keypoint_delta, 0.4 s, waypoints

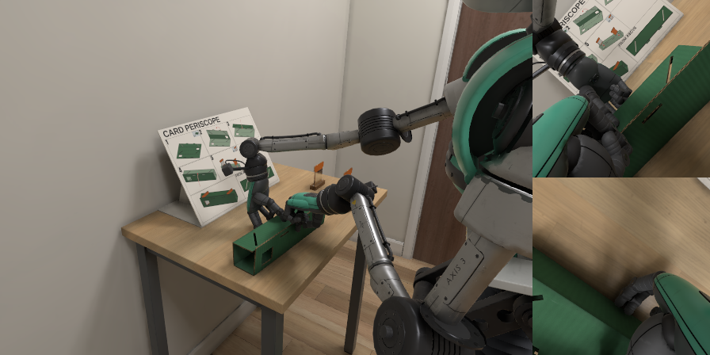R 29 489 846, 64 58 -51, -45 82 36, 59, tips 13 6 124, 24 82 125, 6 79 124, -10 40 67, -19 35 61. L 85 464 797, -26 95 17, 60 29 -74, 0, tips 22 -46 81, 17 -47 124, 6 -43 74, -10 -40 66, -20 -32 66. Base. Camera 530, 0 38 93, 100 -1 0

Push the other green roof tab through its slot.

R503504498493513507506488496t501507500i500500500m500503501r500500500l501500500 L492502507500499499500499499t500499500i500498500m500500501r500500500l500500500
